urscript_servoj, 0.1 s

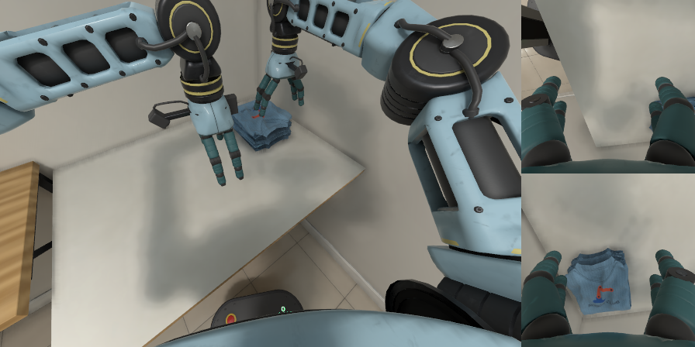R joints 118 10 -119 42 -55 96 100, 602 -148 1010, 0 0 -100, -28 96 0, 112, tips 18 -66 131, 19 66 131, -19 66 131, -19 -66 131. L joints 113 22 -87 96 -67 99 93, 412 29 1010, 0 0 -100, 96 28 0, 112, tips 19 66 131, 19 -66 131, -19 -66 131, -19 66 131. Torso joints 582. Base. Camera 130 -13 1277, 63 -10 -77, -16 -99 0
servoj([2.0544, 0.1762, -2.0818, 0.7267, -0.9577, 1.6707, 1.7452]) # right
rq_move(0) # right
set_thumb([0.018, -0.066, 0.131]) # right
set_index([0.019, 0.066, 0.131]) # right
set_middle([-0.019, 0.066, 0.131]) # right
set_ring([-0.019, -0.066, 0.131]) # right
servoj([1.9735, 0.3866, -1.5211, 1.6814, -1.1765, 1.7231, 1.6185]) # left
rq_move(0) # left
set_thumb([0.019, 0.066, 0.131]) # left
set_index([0.019, -0.066, 0.131]) # left
set_middle([-0.019, -0.066, 0.131]) # left
set_ring([-0.019, 0.066, 0.131]) # left
set_torso([0.582])
set_base([0.000, 0.000, 0.0000])

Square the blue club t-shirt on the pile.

halt
